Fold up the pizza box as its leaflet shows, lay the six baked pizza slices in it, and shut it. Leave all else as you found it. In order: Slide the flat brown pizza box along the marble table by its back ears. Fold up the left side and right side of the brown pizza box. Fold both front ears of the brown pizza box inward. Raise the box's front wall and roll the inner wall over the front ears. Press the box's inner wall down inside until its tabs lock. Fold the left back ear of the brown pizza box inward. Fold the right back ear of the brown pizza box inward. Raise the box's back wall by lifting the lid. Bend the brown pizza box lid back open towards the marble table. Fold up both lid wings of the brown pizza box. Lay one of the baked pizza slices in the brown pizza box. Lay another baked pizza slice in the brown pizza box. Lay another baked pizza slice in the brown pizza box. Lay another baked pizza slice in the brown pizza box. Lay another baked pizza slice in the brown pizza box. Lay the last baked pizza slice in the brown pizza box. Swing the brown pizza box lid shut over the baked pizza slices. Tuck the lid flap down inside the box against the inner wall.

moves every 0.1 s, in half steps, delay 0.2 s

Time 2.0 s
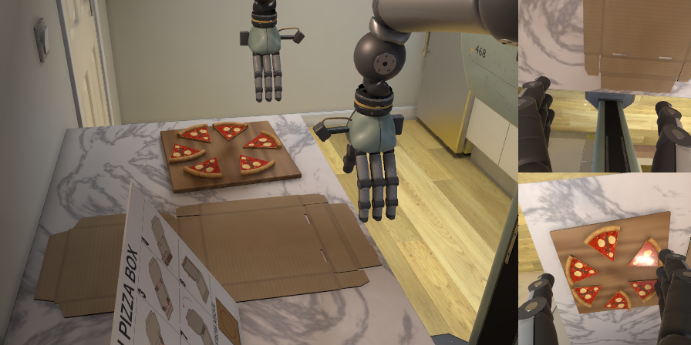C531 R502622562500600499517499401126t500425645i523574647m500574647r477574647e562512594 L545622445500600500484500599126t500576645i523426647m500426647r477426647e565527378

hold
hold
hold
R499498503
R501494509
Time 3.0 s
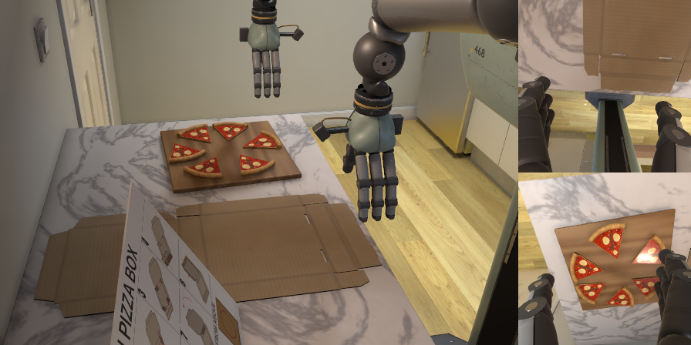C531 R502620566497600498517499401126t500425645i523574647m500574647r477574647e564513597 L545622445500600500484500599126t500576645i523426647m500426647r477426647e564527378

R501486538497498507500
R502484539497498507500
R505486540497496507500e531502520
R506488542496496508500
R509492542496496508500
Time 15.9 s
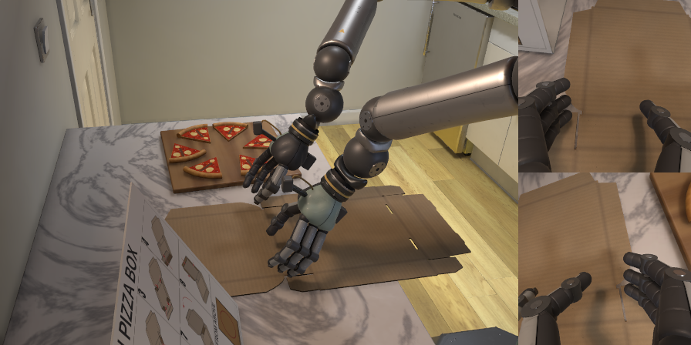C531 R500652487444580480492518598040t500474642i523532646m500532646r477532646e567557564 L510654446438578491484498599085t500554645i523451647m500451647r477452646e590553400

R580502548477520429500 L592498458555468442500t500491500i500504500m500504500r500505500
R586516549479520430500 L593512459550468442500t500490500
R590520548482520437500 L598518463544472447500t500496500i500505500m500505500
R598520545483514453500 L605516473537480458500t500501500i500501500m500501500
R604514544484508470500 L610514482531486474500t500499500
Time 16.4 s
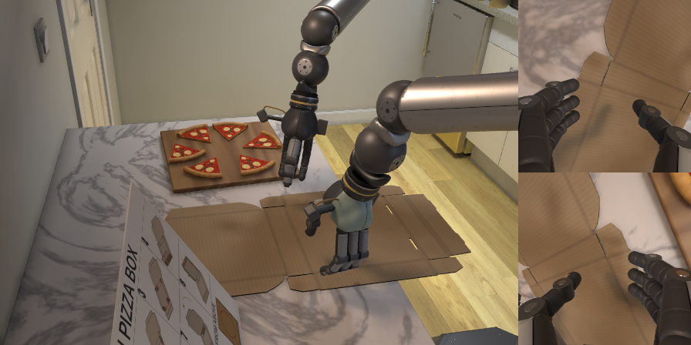C531 R520649498490594468522533592059t500461645i523537647m500537647r477538646e571556578 L532649437477595519452471583065t500544645i523461647m500461647r477461646e602552378

R607510541484504487500e550518585 L613510489525492491500t500495500i500502500m500502500r500502500e579522428
R605506535483500499500e559514588 L610506496522498500500t500486498i500506499m500506499r500507499e584514434
R590504531486500504500 L595504499518500505500t500498500i500499500m500499500r500499500e576516444
R569504524489500502500 L572504500513500506500r500498500
R534502511494500502500 L536504500
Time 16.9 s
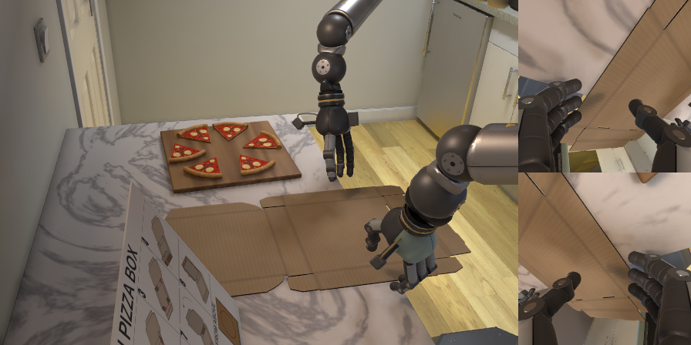C531 R547653510508589455536540584059t500460645i523538647m500538647r477538646e583562599 L561653433492590543438461568056t500538645i523465647m500465647r477464646e622559359

R509502503
L500500500
hold
hold
hold
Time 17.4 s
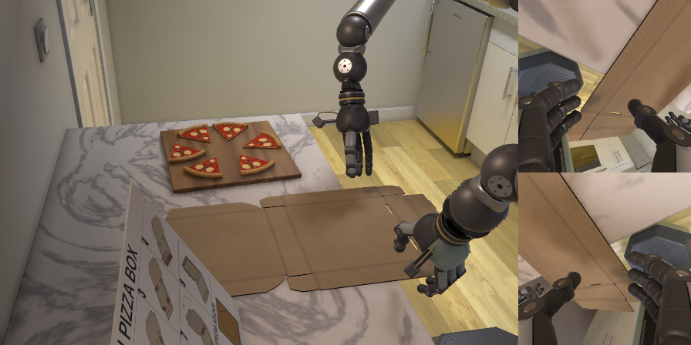C531 R556654513507587451536544582059t500460645i523538647m500538647r477538646e590563607 L570654433490587549439456565059t500539645i523462647m500462647r477462646e631561353

hold
hold
hold
R500524500499498503500 L502524503499500503500
R499548498499498506500 L504548509499500506500
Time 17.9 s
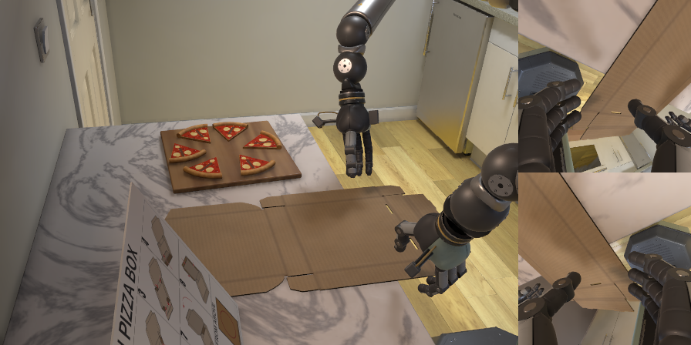C531 R556654513507587451536544582059t500460645i523538647m500538647r477538646e590563607 L570653433490587549439456566059t500539645i523462647m500462647r477462646e632561353

R501552490499498506500 L502552521499498506500
R501542480 L496540529
R504522466502500496500 L494522538501498497500
R505504461506500491500 L492504539501500490500
R503494472510500486500 L492494527496500483500
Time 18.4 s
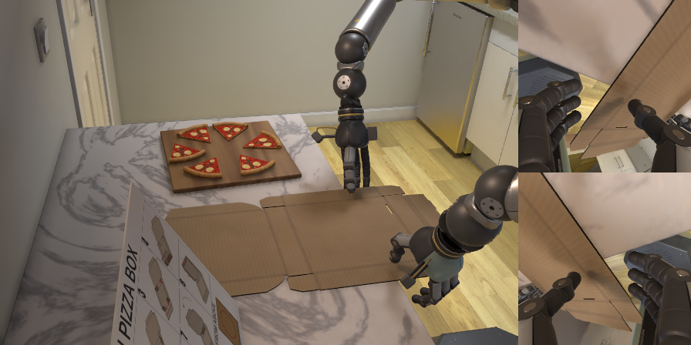C531 R555664510505586450533546582059t500460645i523538647m500538647r477538646e588568604 L570664437487587548439455565060t500539645i523462647m500462647r477462646e628566355

R498494487514500481500 L494492513494500477500
R498494494514500478500 L494492506493502476500
R500492493515498480500r500498500 L497494507493502476500
R501490490520498487500 L498492508487502480500
R502490489523498492500r500496500 L501492512480502485500r500504501
